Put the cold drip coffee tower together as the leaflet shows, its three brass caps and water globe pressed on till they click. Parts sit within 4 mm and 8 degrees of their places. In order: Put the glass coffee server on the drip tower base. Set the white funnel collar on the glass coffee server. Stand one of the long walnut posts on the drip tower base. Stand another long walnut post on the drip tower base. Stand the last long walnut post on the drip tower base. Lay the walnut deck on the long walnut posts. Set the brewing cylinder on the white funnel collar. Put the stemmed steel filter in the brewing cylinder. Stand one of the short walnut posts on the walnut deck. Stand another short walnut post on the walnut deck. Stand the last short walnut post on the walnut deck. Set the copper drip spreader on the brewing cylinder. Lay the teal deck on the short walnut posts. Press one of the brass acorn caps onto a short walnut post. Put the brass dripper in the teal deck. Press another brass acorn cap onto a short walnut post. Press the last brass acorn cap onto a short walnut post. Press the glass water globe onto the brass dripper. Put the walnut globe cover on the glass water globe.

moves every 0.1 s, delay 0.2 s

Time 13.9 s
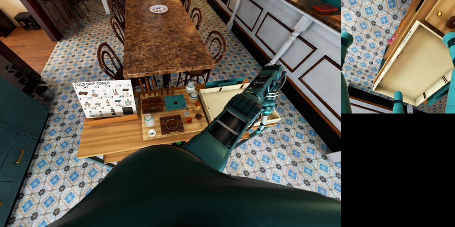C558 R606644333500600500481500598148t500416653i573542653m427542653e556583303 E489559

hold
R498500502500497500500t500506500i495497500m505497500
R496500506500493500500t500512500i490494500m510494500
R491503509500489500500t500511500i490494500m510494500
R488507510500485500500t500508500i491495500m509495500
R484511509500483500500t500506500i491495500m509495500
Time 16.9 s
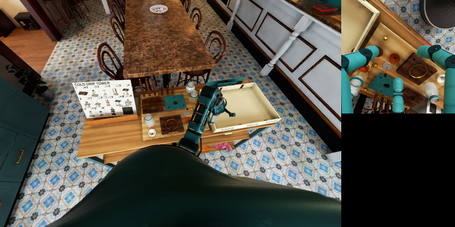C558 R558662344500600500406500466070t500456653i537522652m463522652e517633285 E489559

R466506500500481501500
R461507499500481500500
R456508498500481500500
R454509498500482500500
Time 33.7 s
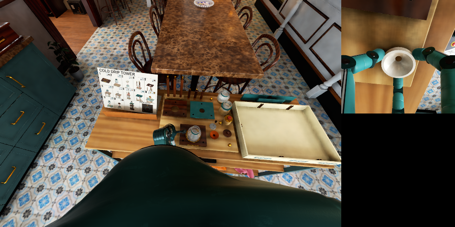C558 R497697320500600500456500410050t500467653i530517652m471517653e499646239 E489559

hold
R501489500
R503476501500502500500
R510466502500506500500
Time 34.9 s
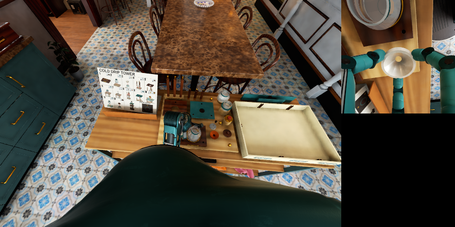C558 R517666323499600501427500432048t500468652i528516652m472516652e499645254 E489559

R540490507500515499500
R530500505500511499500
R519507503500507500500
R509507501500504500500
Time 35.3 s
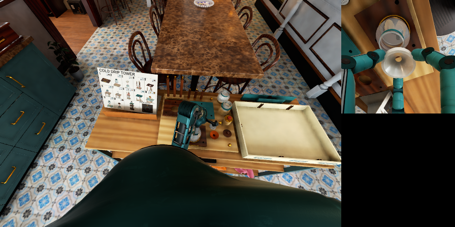C558 R534660326499600500413500450048t500468652i528516652m472516652e504643266 E489559

R503503500
R500500500500500499500
hold
R500501500
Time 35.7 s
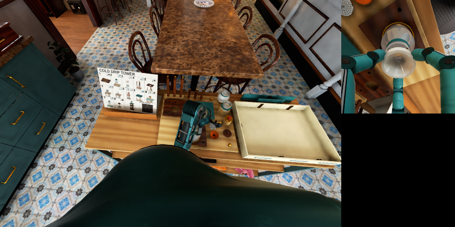C558 R538662327499600500411499455048t500468652i528516652m472516652e505643268 E489559

R500506500500500499500
R500511500
R500512500500500499500
R500511500
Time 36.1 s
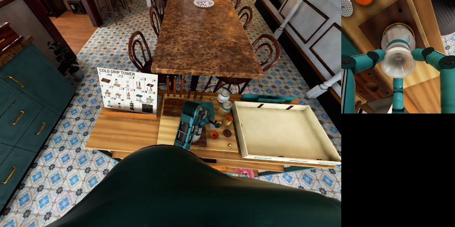C558 R537664327500600500411500454048t500468652i528516652m472516652e505643267 E489559

R500509499
R500508500
R500505500
hold
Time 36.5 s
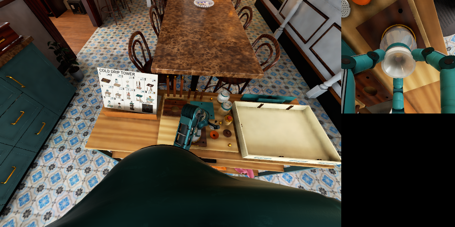C558 R538668327501600500411501454048t500468652i528516652m472516652e504644264 E489559

hold
Rt500515494i481489492m519489492
Rt500505498i493496498m507496498
Rt500499500i501500500m499500500
Rt500499500
Rt500499500i501501500m499501500
Rt500498500i502501500m498501500
Rt500494500i505503500m495503500
Rt500493500i506503500m495503500
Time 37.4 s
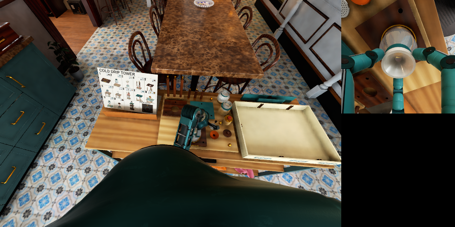C558 R538669327501600500411501454053t500466652i531518652m469518653e504644264 E489559

Ri503502500
Rt500498500
hold
hold
R500489500
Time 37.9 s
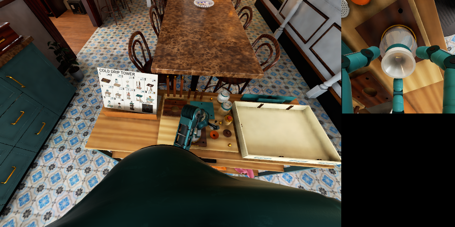C558 R538669327501600500411501454066t500459652i535520652m464521653e504644264 E489559

R499478502t500503500i498499500m503498500
R493475514501498499500t500508500i493496500m507496500
R486480526502496499500t500512500i490494500m511494500
R481483538503494499500t500512500i490494500m510494500
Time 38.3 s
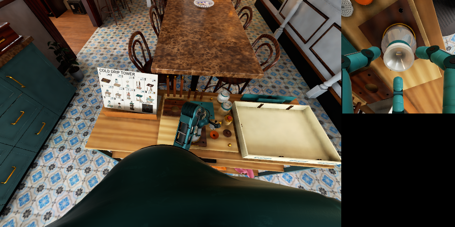C558 R537663327501600500411501454063t500460652i534520652m466520653e505643266 E489559

R478486544504494498500t500507498i491495497m510494497
R477487547504496498500t500501500i499499500m502499500
R476487546505498498500t500502499i497498499m503498499
R477487546506499498500t500513496i485491494m515491494
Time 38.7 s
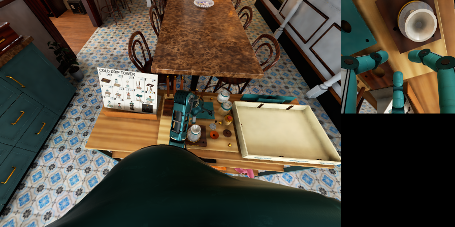C558 R529657343504600505415506448036t500473651i523513651m478513651e504639277 E489559

R477487545507499498500t500500501i500500501m500500501
R477486545507500498500t500503500i495497499m505497499
R476485546507501498500t500494502i507504503m492505503
R476485546507501498500i505503502
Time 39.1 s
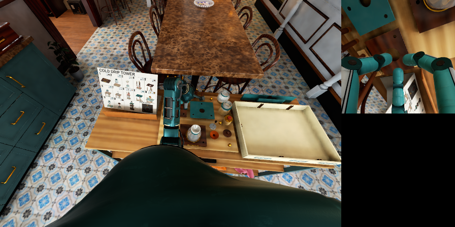C558 R520651363507599513416512447024t500478651i517510650m484510650e500633290 E489559

R477485545507501499500t500496501
R477484545506502499500
R477483545506502499500
R477483545506502499500
